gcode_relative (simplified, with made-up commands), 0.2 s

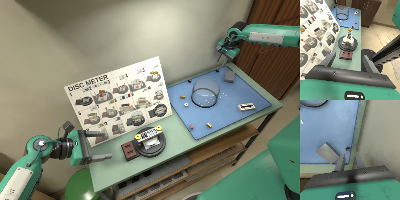R 668 -474 78, 17 4 -98, 95 24 18, 32. L 474 281 160, -6 -82 -57, -100 8 -1, 88. Base. Camera 109 242 763, 59 -26 -76, -48 -87 -7

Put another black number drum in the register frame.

T1 G91 G1 X1.2 Y-1.3 Z-11.4
T2 G91 G1 X0.9 Y0.0 Z-0.4
